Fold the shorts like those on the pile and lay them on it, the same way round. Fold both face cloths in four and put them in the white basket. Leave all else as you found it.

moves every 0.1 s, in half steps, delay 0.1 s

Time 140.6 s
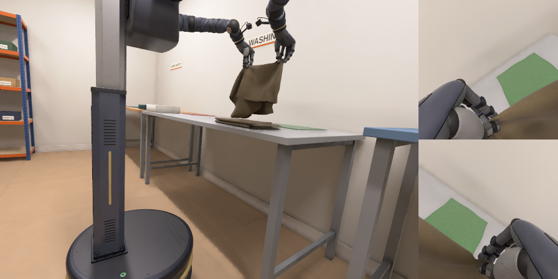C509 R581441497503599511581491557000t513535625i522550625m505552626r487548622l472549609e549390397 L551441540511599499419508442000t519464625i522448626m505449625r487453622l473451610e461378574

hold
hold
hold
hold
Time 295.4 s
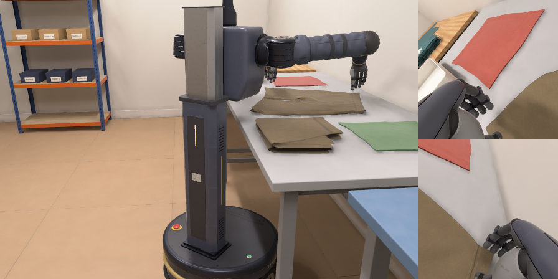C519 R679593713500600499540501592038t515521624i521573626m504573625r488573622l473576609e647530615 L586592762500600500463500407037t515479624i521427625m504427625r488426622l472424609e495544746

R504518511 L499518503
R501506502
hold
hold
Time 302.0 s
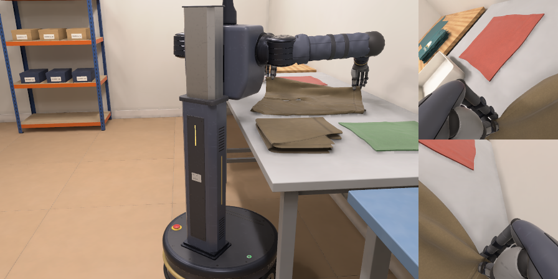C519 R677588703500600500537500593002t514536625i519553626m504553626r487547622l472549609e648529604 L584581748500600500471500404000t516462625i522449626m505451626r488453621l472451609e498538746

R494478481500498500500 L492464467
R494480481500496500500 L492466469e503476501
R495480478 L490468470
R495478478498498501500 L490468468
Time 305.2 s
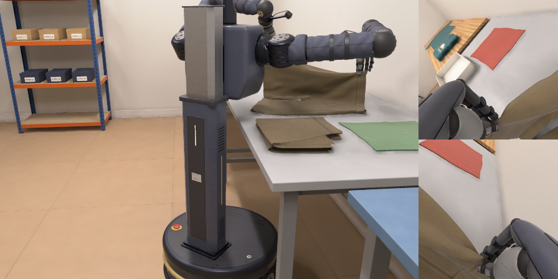C519 R669566675500600500528500596002t515536625i519553626m504553626r487547622l472549609e644526575 L571547703500600500471500404000t516462625i522449626m505451626r488453621l472451609e503490731

hold
hold
hold
hold
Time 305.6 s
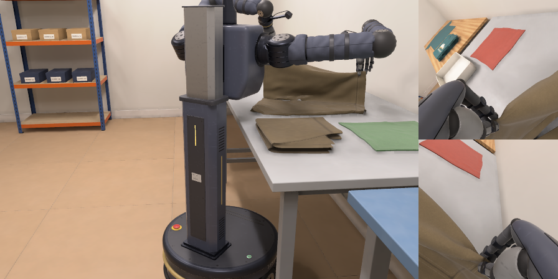C519 R669566675500600500528500596002t515536625i519553626m504553626r487547622l472549609e644526575 L571547703500600500471500404000t516462625i522449626m505451626r488453621l472451609e503490731

hold
hold
hold
hold
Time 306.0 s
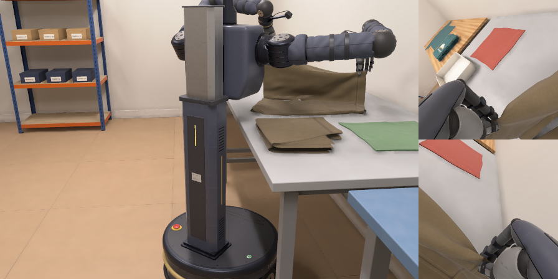C519 R669566675500600500528500596002t515536625i519553626m504553626r487547622l472549609e644526575 L571547703500600500471500404000t516462625i522449626m505451626r488453621l472451609e503490731

hold
hold
hold
hold
R499496498 L497488499e494488494
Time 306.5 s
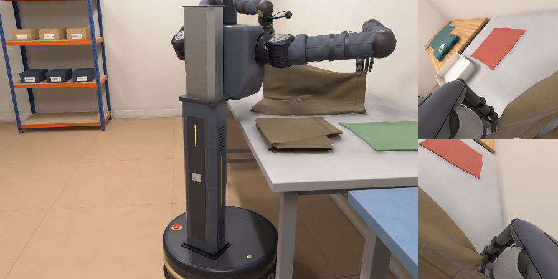C519 R669566675500600500528500596002t515536625i519553626m504553626r487547622l472549609e644526575 L571547703500600500471500404000t516462625i522449626m505451626r488453621l472451609e503490731

R499494496 L496476495e489476487
R498494494 L498472494e489472485
R498494494 L498474494e489474485
R499494496 L499474496
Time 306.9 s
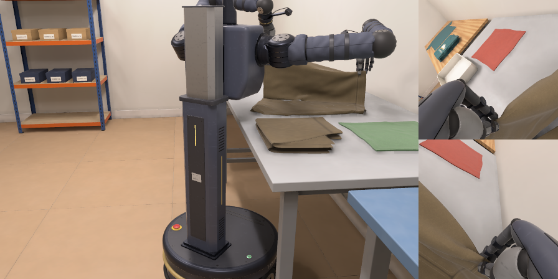C519 R669566675500600500528500596002t515536625i519553626m504553626r487547622l472549609e644526574 L571542702500600500471500404000t516462625i522449626m505451626r488453621l472451609e500485728

R499494496 L497474497
L497484497
hold
L500498500
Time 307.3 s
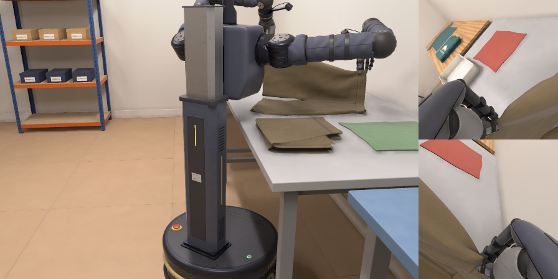C519 R669565674500600500528500596002t515536625i519553626m504553626r487547622l472549609e643527574 L571538701500600500471500404000t516462625i522449626m505451626r488453621l472451609e500483727

hold
hold
hold
hold
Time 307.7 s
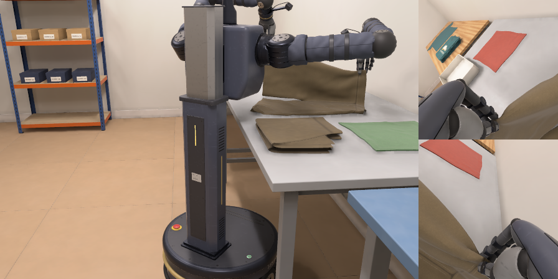C519 R669565674500600500528500596002t515536625i519553626m504553626r487547622l472549609e643527574 L571538702500600500471500404000t516462625i522449626m505451626r488453621l472451609e500483727

hold
hold
R501498502 L501500502
R501498504 L501500504 B498500501
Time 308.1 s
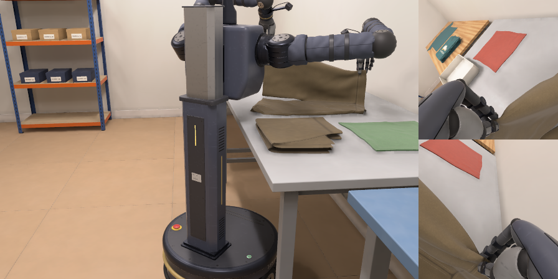C519 R669565674500600500528500596002t515536625i519553626m504553626r487547622l472549609e643526574 L571538702500600500471500404000t516462625i522449626m505451626r488453621l472451609e500483727

R504500505 L502500506 B497500501
R504500505 L504498505 B496500500
R506498506 L507498508 B495500500
R509498510 L507500510 B493500500
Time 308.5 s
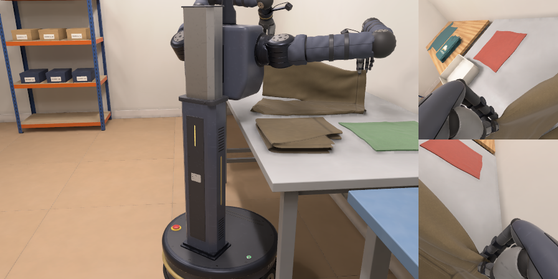C519 R669565674500600500528500596002t515536625i519553626m504553626r487547622l472549609e643526574 L571538702500600500471500404000t516462625i522449626m505451626r488453621l472451609e499484726

R511500513 L508500512 B492500500
R509500514 L509498516 B491500500
R511498515 L510498518 B490500500
R512498519 L512500519 B489500500
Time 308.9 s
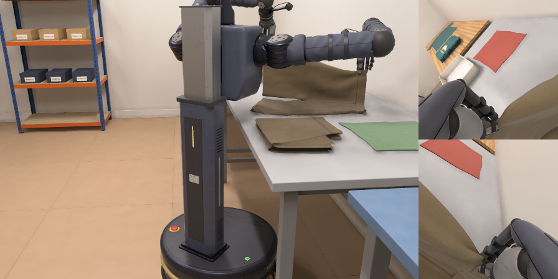C519 R669565674500600500528500596002t515536625i519553626m504553626r487547622l472549609e642525575 L571538702500600500471500404000t516462625i522449626m505451626r488453621l472451609e497485723

R515500520 L512500519 B488500499
R516500522 L515498520 B487500499
R516498522 L516498522 B486500500
R516498522 L516500524 B485500500
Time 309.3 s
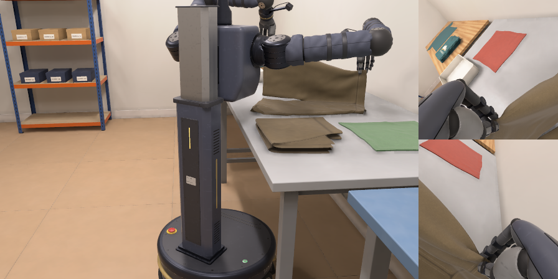C519 R669565674500600500528500596002t515536625i519553626m504553626r487547622l472549609e640524575 L572538702500600500471500404000t516462625i522449626m505451626r488453621l472451609e495486719

R518500524 L517500526 B485500500
R519500526 L517498526 B484500500
R519500527 L519498526e502500499 B484500500
R519500527 L519498526 B484500500
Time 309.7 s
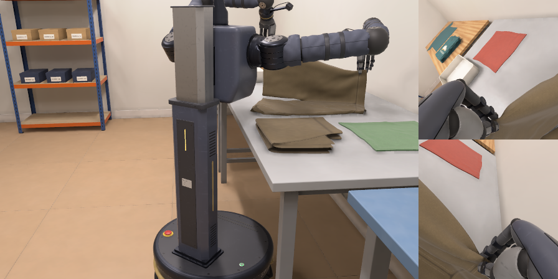C519 R669565674499600500528500596002t515536625i519553626m504553626r487547622l472549609e637524576 L571538702500600500471500404000t516462625i522449626m505451626r488453621l472451609e492488714

R519498527 L519498527 B483500500
R519498527 L520500529 B483500500
R519498527e501490535 L517500528 B483500499
R520500529 L517498528 B483500499
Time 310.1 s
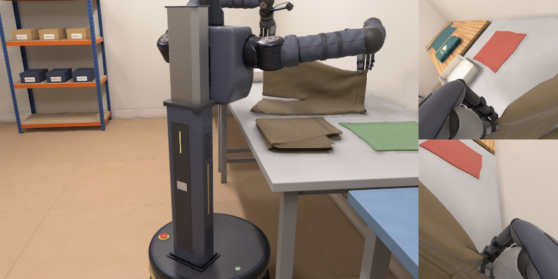C519 R669565675499600500528500596002t515536625i519553626m504553626r487547622l472549609e633523578 L572538702500600500471500404000t516462625i522449626m505451626r488453621l472451609e489489709

R520500529 L519498527 B483500500
R519500527 L519500527 B483500500
R521500525 L519500527 B484500500
R519498526 L517500526 B484500500
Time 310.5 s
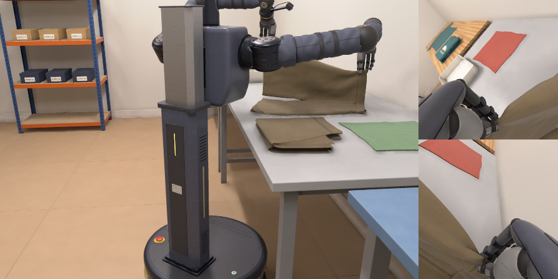C519 R670565674499600500528500596002t515536625i519553626m504553626r487547622l472549609e629523580 L572538702500600500471500404000t516462625i522449626m505451626r488453621l472451609e487491703

R519498526 L517498526 B485500500
R516500524 L516498524 B485500500
R516500524 L516500524 B486500500
R516500522 L516500522 B487500500
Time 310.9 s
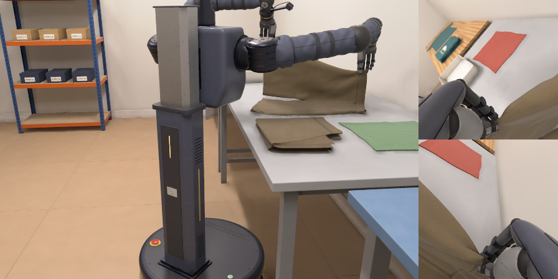C519 R670565675499600500528500596002t515536625i519553626m504553626r487547622l472549609e624523584 L572538702500600500471500404000t516462625i522449626m505451626r488453621l472451609e486493698

R515500520499500498500 L513498521 B487500499
R514500519 L512500519e507500496 B488500499
R512498517 L511500515 B489500500
R511498515 L511498515 B491500500
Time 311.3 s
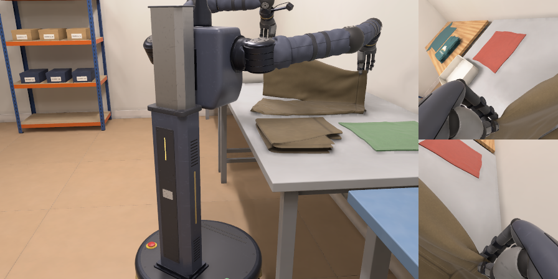C519 R670565674500600500528500596002t515536625i519553626m504553626r487547622l472549609e619524587 L572538702500600500471500404000t516462625i522449626m505451626r488453621l472451609e485494693

R511500513 L509500516 B492500500
R508500512 L509500514 B493500500
R507500510 L506500511 B494500500
R504498507 L504498505 B495500500
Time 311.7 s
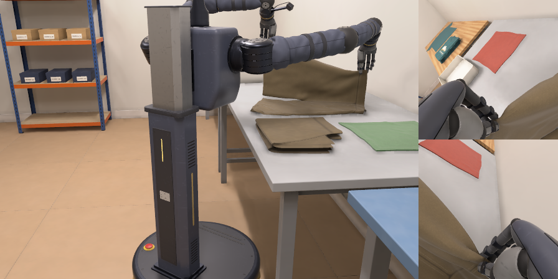C519 R670565674500600500528500596002t515536625i519553626m504553626r487547622l472549609e616524590 L572538703500600500471500404000t516462625i522449626m505451626r488453621l472451609e484495690

R504498505 L504498505 B496500500
hold
R503500503
hold
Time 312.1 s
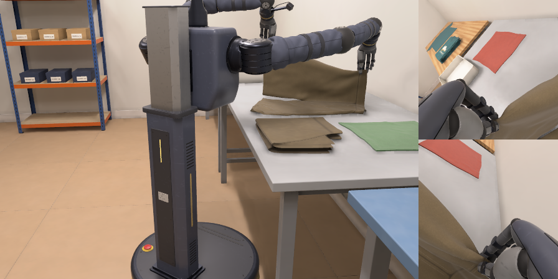C519 R670565674500600500528500596002t515536625i519553626m504553626r487547622l472549609e614524591 L572538702500600500471500404000t516462625i522449626m505451626r488453621l472451609e484495689

hold
R499498498 L498498501
hold
hold
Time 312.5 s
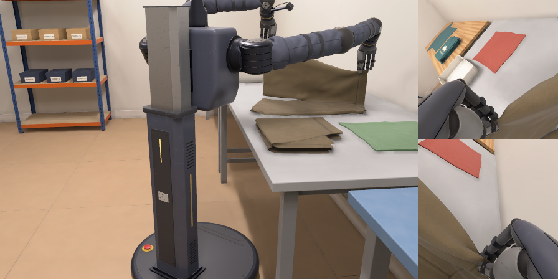C519 R670565675500600500528500596002t515536625i519553626m504553626r487547622l472549609e614524591 L572538703500600500471500404000t516462625i522449626m505451626r488453621l472451609e484495690

hold
hold
hold
hold
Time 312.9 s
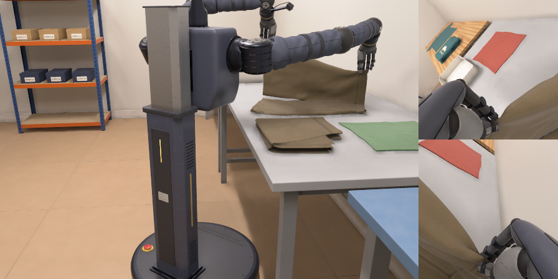C519 R670565675500600500528500596002t515536625i519553626m504553626r487547622l472549609e614524591 L572538703500600500471500404000t516462625i522449626m505451626r488453621l472451609e484495690

hold
hold
hold
hold
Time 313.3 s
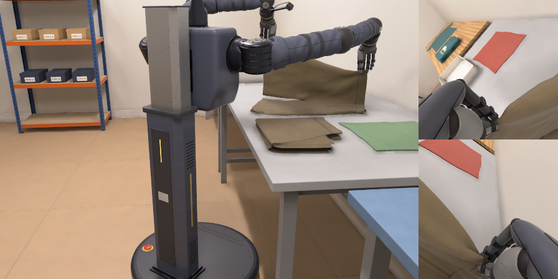C519 R670565675500600500528500596002t515536625i519553626m504553626r487547622l472549609e614524591 L572538703500600500471500404000t516462625i522449626m505451626r488453621l472451609e484495690

hold
hold
hold
hold
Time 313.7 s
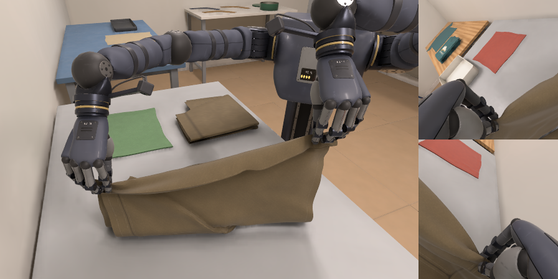C534 R449595348500600500504500400002t515536625i519553626m504553626r487547622l472549609e475555445 L551568353500600500497500600000t516462625i522449626m505451626r488453621l472451609e630526394

hold
hold
R500506510500498500500 L500512518
R502510520 L499524534
R500512526500498500500 L499530540
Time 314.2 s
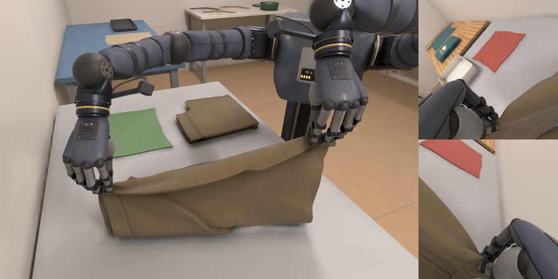C534 R449597350500600500505500400002t515536625i519553626m504553626r487547622l472549609e473555448 L551571357500600500497500600000t516462625i522449626m505451626r488453621l472451609e631526393

R500512526500498500500 L499530540500498500500
R500514524500496500500 L499530540
R500514522 L499530540
R500514522 L499530540
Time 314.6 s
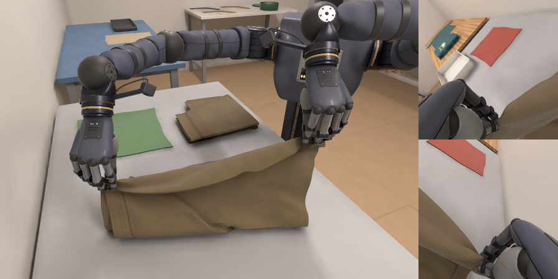C534 R449599356500600500507500400002t515536625i519553626m504553626r487547622l472549609e468557455 L550578365500600500496500600000t516462625i522449626m505451626r488453621l472451609e631527393

R500514524500498500500 L499530540e496498502
R500514524 L499530538
R500516524500498500500 L497530538
R502516522 L497532538
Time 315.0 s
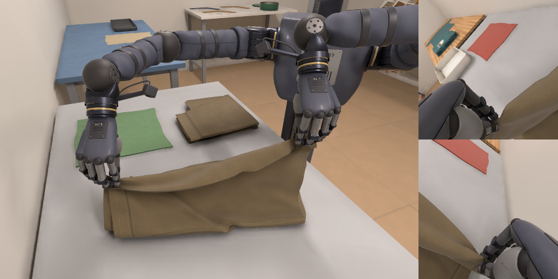C534 R449603361499600500508500400002t515536625i519553626m504553626r487547622l472549609e465558461 L550585374500600500496500600000t516462625i522449626m505451626r488453621l472451609e630527393

R500514522502498500500 L499532538
R500514522 L499532538500498500500
R500516522500498500500 L499532538
R500518520 L499532538
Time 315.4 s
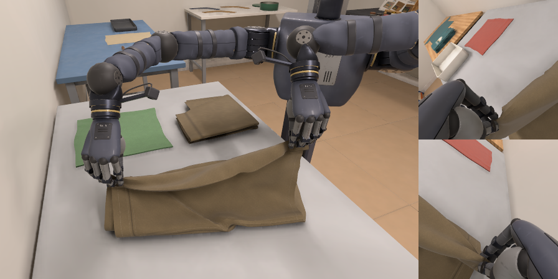C534 R449606365499600500509500400002t515536625i519553626m504553626r487547622l472549609e462560466 L550592382500600500495500600000t516462625i522449626m505451626r488453621l472451609e627529392

R500518520500496498500 L499532538
R500518520 L499534536
R500518518500498500500 L499534536
R500518518 L499534536e478506504
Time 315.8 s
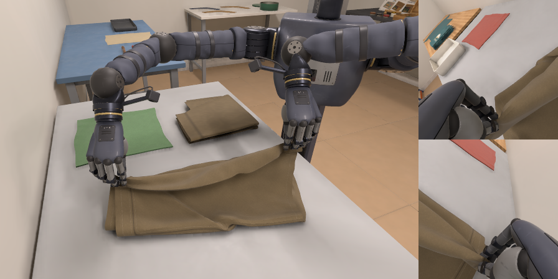C534 R449610369500600500511500401002t515536625i519553626m504553626r487547622l472549609e461562470 L549599390500600500495500600000t516462625i522449626m505451626r488453621l472451609e624532392

R500518518500498500500 L499534536
R500518518 L499534534502498500500
R500520518500498500500 L499536534
R502522516 L499536534
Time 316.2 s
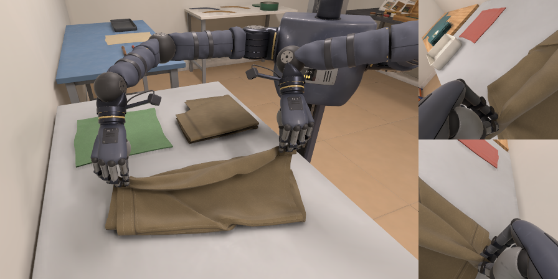C534 R449615373500600500513500401002t515536625i519553626m504553626r487547622l472549609e459563474 L549607397500600500494500600000t516462625i522449626m505451626r488453621l472451609e619535393

R500520516500498500500 L499536534e476530500
R500520516e496500512 L499536534e478546494
R500520514500498500500 L500534532e480552492
R500510508500498500500 L500520518e486534496
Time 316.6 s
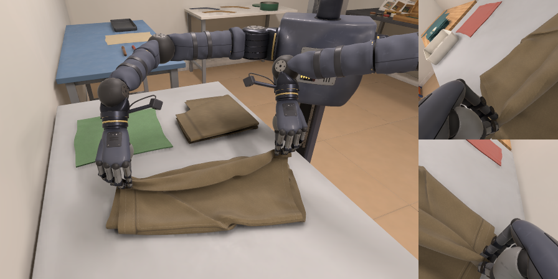C534 R449619376500600500514500401002t515536625i519553626m504553626r487547622l472549609e458564477 L549615405500600500495500600000t516462625i522449626m505451626r488453621l472451609e614543391

R500504504 L500506506
hold
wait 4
R502498500 L502500498
hold
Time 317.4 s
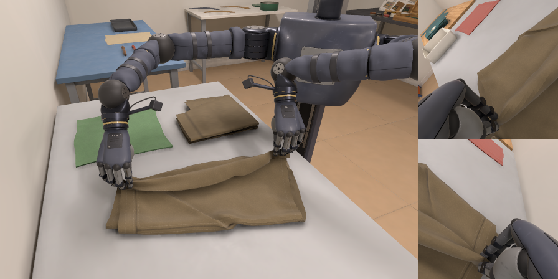C534 R449620377500600500514500401002t515536625i519553626m504553626r487547622l472549609e458564478 L549616405500600500495500600000t516462625i522449626m505451626r488453621l472451609e614544391

hold
R500500500
hold
L500500502
R500506504 L500512510e492518500
R500516510500498500500 L500526524e484544498
